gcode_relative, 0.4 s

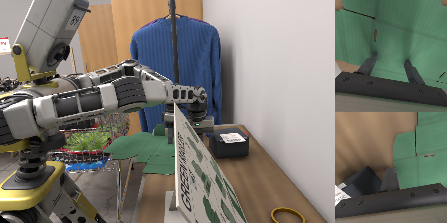R 550 35 39, 6 -1 -100, -96 26 -6, 0. L 452 207 28, -9 3 -100, -26 -97 0, 70. Base. Camera 431 -794 423, 1 96 -27, 100 -3 -7

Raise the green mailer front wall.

T1 G91 G1 X1.8 Y-1.6 Z-0.4
T2 G91 G1 X-0.7 Y0.2 Z-2.9 A0.0 B0.0 C0.0 S70.0
